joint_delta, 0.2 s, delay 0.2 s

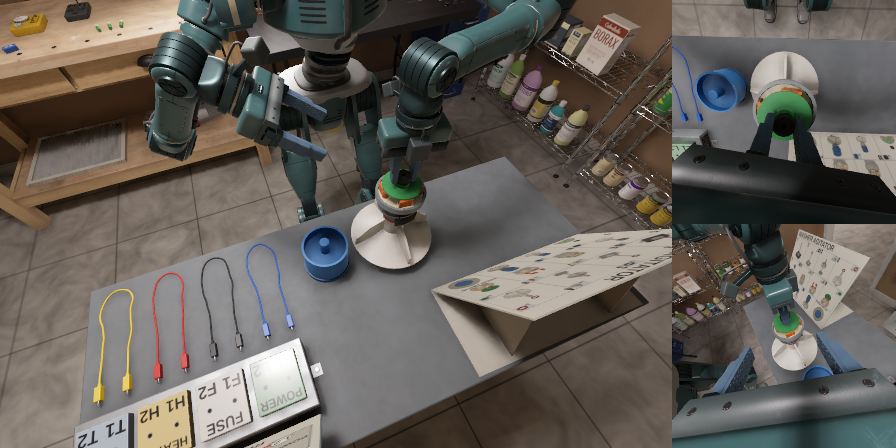R joints 26 38 -2 126 -91 89 -21, 407 -152 351, 27 78 -56, 94 -33 -1, 88. L joints 87 13 -87 87 -93 92 -118, 459 -3 241, 0 -1 -100, 20 98 -1, 27. Torso joints 441. Base. Camera 792 -253 676, -53 17 -83, 35 94 -3

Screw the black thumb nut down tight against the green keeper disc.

L500500500500500500482511 B500500500
